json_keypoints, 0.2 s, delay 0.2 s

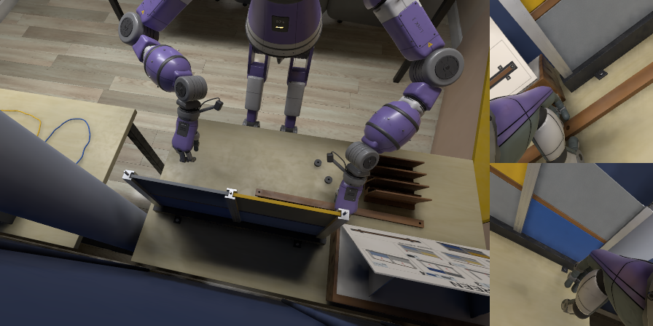R 441 -212 862, 0 0 -100, 98 -19 0, 19, tips 15 30 124, 24 64 125, 7 64 125, -9 40 66. L 506 278 746, 0 0 -100, -100 2 0, 19, tips 17 -23 106, 17 -71 107, 6 -43 74, -10 -40 66. Base. Camera 799 63 1657, -40 -12 -91, -20 98 -4
{"right": {"points": [441.3, -211.4, 982.4, 421.8, -208.1, 862.4, 460.1, -215.4, 862.3], "thumb": [14.7, 29.9, 124.2], "index": [23.9, 64.1, 124.9], "middle": [6.7, 63.8, 124.9], "ring": [-9.5, 39.9, 65.8]}, "left": {"points": [505.4, 277.8, 865.6, 486.3, 278.7, 745.5, 525.7, 277.8, 745.7], "thumb": [16.9, -22.6, 106.4], "index": [16.8, -70.8, 107.2], "middle": [5.9, -43.3, 73.8], "ring": [-9.9, -40.2, 65.9]}, "base": [0.0, 0.0, 0.000]}

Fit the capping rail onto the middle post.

{"right": {"points": [441.6, -211.2, 982.7, 422.1, -207.9, 862.7, 460.3, -215.2, 862.6], "thumb": [14.8, 30.0, 124.3], "index": [23.9, 63.5, 124.9], "ring": [-9.5, 39.5, 65.8]}, "left": {"points": [504.8, 277.5, 863.6, 489.4, 278.5, 743.6, 520.4, 277.8, 743.7], "thumb": [16.9, -27.4, 106.4], "index": [17.1, -63.2, 107.4], "middle": [5.9, -43.3, 74.0], "ring": [-9.9, -40.2, 66.1]}, "base": [0.0, -0.1, 0.000]}
